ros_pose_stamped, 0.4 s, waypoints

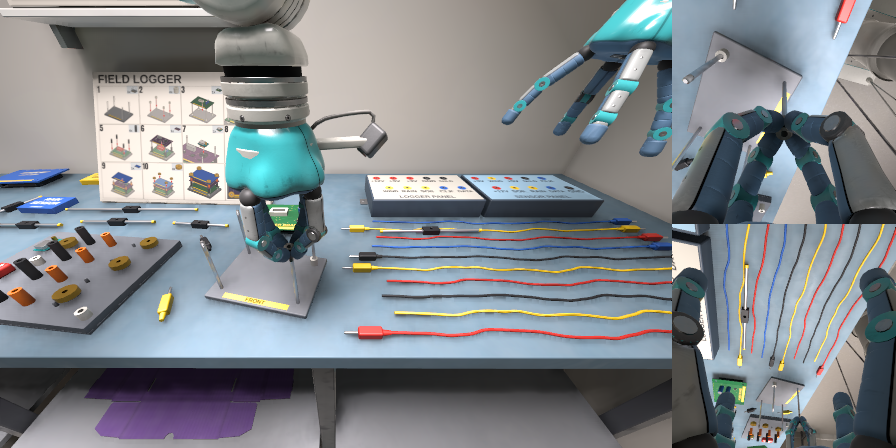R 467 -302 206, -4 18 -98, -83 54 13, 126, tips 0 -73 123, 72 0 123, 0 72 123, -72 0 123. L 354 51 110, 0 0 -100, -50 -86 0, 6, tips 0 10 123, 9 0 122, 0 -10 123, -11 0 123. Base. Head 0 34. Camera 165 0 268, 82 0 -57, 0 -100 0
right_pose: {position: {x: 0.4671, y: -0.3019, z: 0.2061}, orientation: {x: -0.470, y: 0.877, z: 0.090, w: 0.027}}
right_gripper: {position: 0.1261}
right_thumb: {thumb_x: 0.0000, thumb_y: -0.0726, thumb_z: 0.1232}
right_index: {index_x: 0.0724, index_y: 0.0000, index_z: 0.1233}
right_middle: {middle_x: 0.0000, middle_y: 0.0724, middle_z: 0.1233}
right_ring: {ring_x: -0.0724, ring_y: 0.0000, ring_z: 0.1233}
left_pose: {position: {x: 0.3543, y: 0.0514, z: 0.1098}, orientation: {x: -0.966, y: 0.260, z: 0.001, w: 0.002}}
left_gripper: {position: 0.0063}
left_thumb: {thumb_x: 0.0000, thumb_y: 0.0095, thumb_z: 0.1229}
left_index: {index_x: 0.0093, index_y: 0.0000, index_z: 0.1225}
left_middle: {middle_x: 0.0000, middle_y: -0.0102, middle_z: 0.1229}
left_ring: {ring_x: -0.0105, ring_y: 0.0000, ring_z: 0.1227}
base: {forward: 0.0000, left: 0.0000, turn_left: 0.000}
head: {pan: 0.002, tilt: 0.600}

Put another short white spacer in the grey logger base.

right_pose: {position: {x: 0.4671, y: -0.3019, z: 0.2062}, orientation: {x: -0.470, y: 0.878, z: 0.090, w: 0.027}}
right_index: {index_x: 0.0723, index_y: 0.0000, index_z: 0.1233}
right_ring: {ring_x: -0.0723, ring_y: 0.0000, ring_z: 0.1233}
left_pose: {position: {x: 0.3538, y: 0.0516, z: 0.1015}, orientation: {x: -0.965, y: 0.260, z: 0.001, w: 0.001}}
left_gripper: {position: 0.0000}
left_thumb: {thumb_x: 0.0000, thumb_y: 0.0000, thumb_z: 0.1176}
left_index: {index_x: -0.0017, index_y: 0.0010, index_z: 0.1165}
left_middle: {middle_x: -0.0010, middle_y: 0.0028, middle_z: 0.1159}
left_ring: {ring_x: 0.0028, ring_y: 0.0000, ring_z: 0.1155}
